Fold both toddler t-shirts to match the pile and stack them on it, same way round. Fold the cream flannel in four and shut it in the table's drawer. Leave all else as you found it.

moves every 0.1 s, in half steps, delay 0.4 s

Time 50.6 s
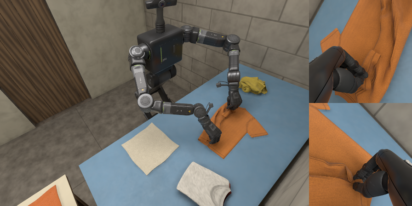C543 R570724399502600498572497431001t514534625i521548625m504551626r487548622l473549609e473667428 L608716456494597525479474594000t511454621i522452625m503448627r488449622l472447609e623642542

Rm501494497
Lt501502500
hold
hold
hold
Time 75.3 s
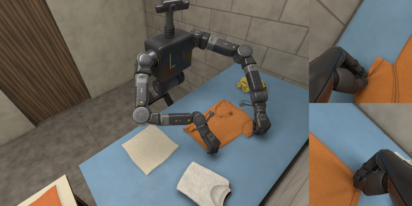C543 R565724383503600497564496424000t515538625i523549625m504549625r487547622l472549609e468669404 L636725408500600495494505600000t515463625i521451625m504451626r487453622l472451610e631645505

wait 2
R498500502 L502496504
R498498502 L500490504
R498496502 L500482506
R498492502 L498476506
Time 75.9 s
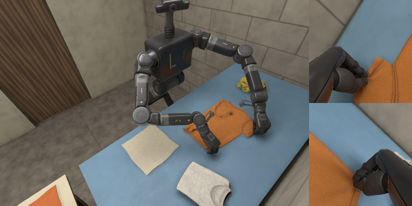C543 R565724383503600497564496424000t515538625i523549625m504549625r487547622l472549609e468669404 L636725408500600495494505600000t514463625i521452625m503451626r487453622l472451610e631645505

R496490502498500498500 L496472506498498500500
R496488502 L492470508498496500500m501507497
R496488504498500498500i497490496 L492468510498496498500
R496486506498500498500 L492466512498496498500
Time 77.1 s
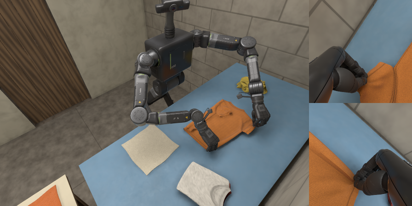C543 R563719385506600492564490424000t514539625i521550625m504549625r487547622l472549609e465669404 L632710414503600491486509599000t514461625i520453625m503451627r487453622l472451610e637634514

R487488516490500492500 L469470541492482494500
R487488518490500492500 L465472543490480494500
R487490518490500490500 L463476545490480494500
R485492518490500490500 L463480547488480494500e503512526
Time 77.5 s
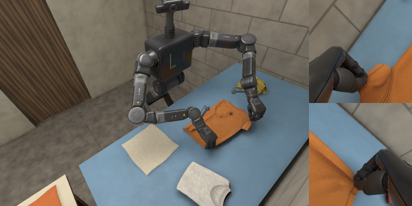C543 R561717387512598486563482425000t514539625i521550625m504549625r487547622l472549609e461669405 L627702421508599485475516596000t514461625i520453624m503451627r487453622l472451610e640634523

R485492520490500490500 L462486549488478492500
R485494520488500490500 L462488549488478492500
R485496520488500490500 L460492549490478494500
R485498520488500490500 L462494549490478494500
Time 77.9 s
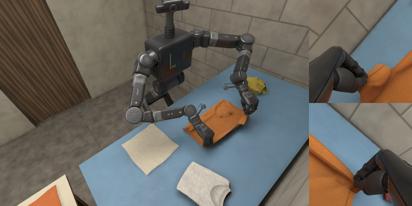C543 R559715390517597480562474426000t514539625i521550625m504549625r487547622l472549609e457671407 L621698429513597480465523591000t514461625i520453624m503451627r487453622l472451610e641637529

R485498520490500490500 L462500549488476492500e494528492
R485500520490500490500 L462506549488478492500
R487502518490500490500e482506511 L463510545490480492500
R487504518490500492500 L465514543490480494500
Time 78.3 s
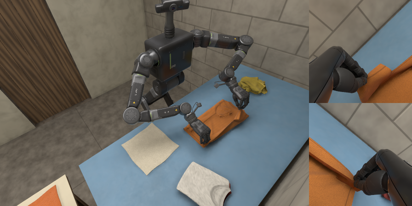C543 R557714394523593472560464429000t514539625i521550625m504549625r487547622l472549609e452673410 L614696438521594475453532582000t514461624i520453624m503451627r487453622l472451610e641642532

R489504516490500492500 L467516541490480494500
R489506516492500492500 L469520539492482494500
R488506514492500492500 L471522535492484494500e483540479
R490508514492500494500 L475524531492486496500e481538479
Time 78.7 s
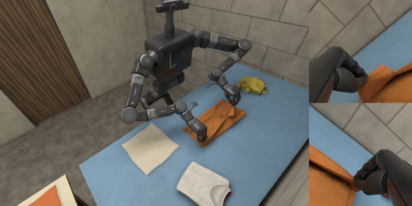C543 R554715397529589465557455432000t514539625i521549625m504549625r487547622l472549609e449674412 L607698448530591470442542570000t514461624i520453624m503451627r487453622l472451610e639649529

R492508512492500494500 L477526527494488496500e481538483
R492508512494500494500 L481528527496488496500e480538487
R494508508496500496500 L483528523496490496500
R494510508496500496500 L487530518496490498500
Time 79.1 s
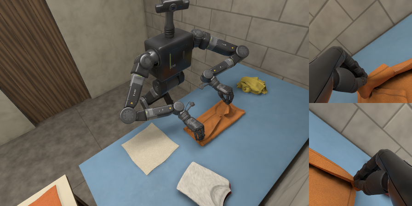C543 R552716400533586461555449434000t514539625i521549625m504549625r487547622l472549609e446677415 L602702454536588469437548561000t514461624i520453624m503451627r487453622l472451610e635657526

R496508506 L488530514496492498500
R496508506498500498500 L490528512
R498508504498500498500 L494526510498496498500
R498508504 L496526508
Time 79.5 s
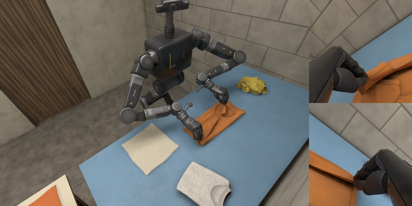C543 R551718401535583458554445436000t514539625i521549625m504549625r487547622l472549609e445678417 L599708459540586469434551555000t514460624i520453624m503451627r487453622l472451610e631665524

R500508502 L496524506498498500500
R500506500498500500500 L498522504
R500506500 L498518502e490518510
R498504502 L500516502e488520514
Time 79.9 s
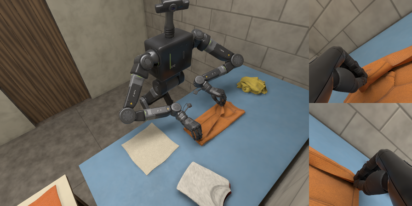C543 R550720402537582456553443437000t514539625i521549625m504549625r487547622l472549609e444679418 L597714461542585468432552552000t514460624i520453624m503451627r487453622l472451610e629669524

R500502502 L500510502
hold
hold
L502498500500498500500
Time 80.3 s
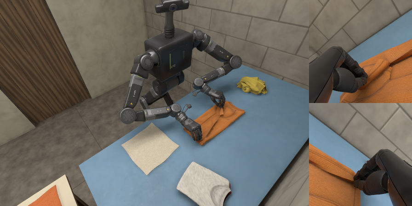C543 R550721402537582456553443438000t514539625i521549625m504549625r487547622l472549609e444680418 L597718461542585468432552551000t514460624i520453624m503451627r487453622l472451610e627673526

hold
hold
L500500500
hold
R500500500
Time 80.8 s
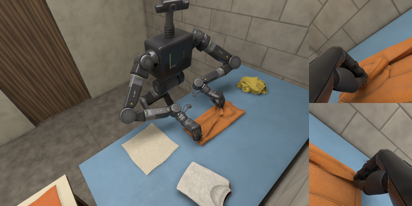C543 R550721402537582456553443438000t514539625i521549625m504549625r487547622l472549609e444680419 L597718461542585468432553551000t514460624i520453624m503451627r487453622l472451610e627673526

hold
hold
R502498500
hold
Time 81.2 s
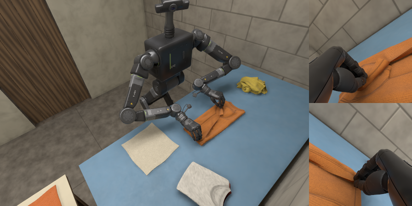C543 R550721402537582456553443438000t514539625i521549625m504549625r487547622l472549609e444680419 L597718461542585468432553551000t513460624i520453624m504454625r487453622l472451610e627673526

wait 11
R500498500504500504500t502517494i500491496m500496498l500501500 L500498500502500502500t503487495i500507497m501503498
R500498500510500508500t501505497i501502500m500506500r499510502l498508502 L500496500504500506500t503498498i501494502m499491501r499490502l498492502
R502494498514500512500t501485500i501521502m500523502r499524502l497522502 L502494500506500510500t502517501i501477503m499476501r499477502l497477502
R502494498516500513500t500472500i500530501m500527501r498533501l499530500 L502494500508500512500t502528501i502468502m499465502r498468501l500470500
R504494498518500515500t500471500i499528499m500526499r501522499l502527498 L502494500510500514500t500527501i499472499m501476500r500473499
R504494498521500517500t500483499i499516498r502509498l503515498e517480475 L500494500510502514500i499483498m501486498r501486498l502488498
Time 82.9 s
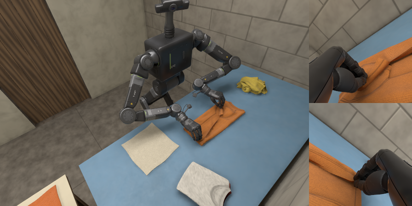C543 R550721402535584458554446436000t515539625i522550625m504551625r487549622l472551610e445679418 L597718461541586470431551551000t513460624i521453625m504452626r487451622l471449610e627673526

R502494500521500517500t500492499m500507499r501506498l502507499 L500494500510502514500m501495498r502495498l502492499
R502494500518500515500r500505499 L502494500510500512500l501495499
R502494500516500513500t500499500 L500494500508500512500t500501500
R502496500512500512500 L500494502506500510500r500499500
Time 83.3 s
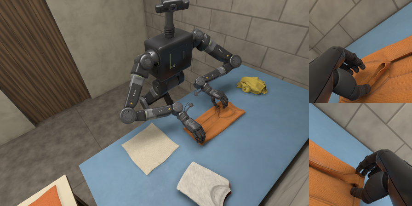C543 R550721402527591468558458431050t515515625i522579626m504579626r487579623l471581610e447676414 L597718461534591475427542554049t515485625i522422626m503421627r486419623l471421610e629671528

R500498500508500508500t500501500 L500496502
R500498500
hold
hold
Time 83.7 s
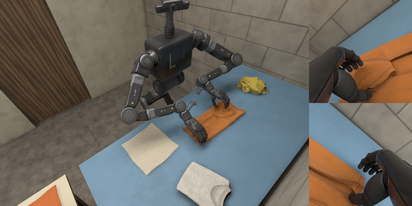C543 R550720402518596479562473426058t515510624i521583625m504583625r487583621l472585610e450674411 L596717461526594480425533557057t515489625i521417626m504417625r488417621l472415609e630669529

hold
hold
L502500500
hold
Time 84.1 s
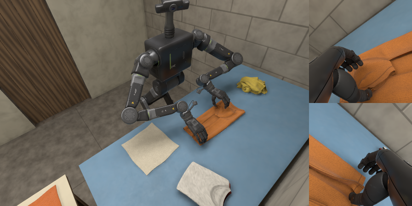C543 R550720402516597482563476426058t515510624i521583625m504583625r487584621l472585610e450673411 L596717461525595481424531557057t515489625i521417626m504417625r488416621l472415609e630669529

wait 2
R496498504504500504500 L494500506504500506500
R492498510510500508500 L490500510508502512500e506490502
R490496514514500514500 L484498514513504518500
R487496518518500515500 L483496517515504520500
R487496520521500517500 L479498519519504523500
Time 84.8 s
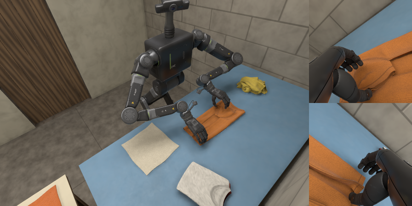C543 R550721403515597483563477426058t515510624i521583625m504583625r487584621l472585610e450673411 L596717462524595482424530558057t515489625i521417625m504417625r488416621l472415609e630669529

R483498523523500519500 L479498523521506525500
R483496525523500519500 L477496525521508525500
R481496525521500517500 L475496525519510523500
R481494525518500515500e510486490 L475494525519510521500
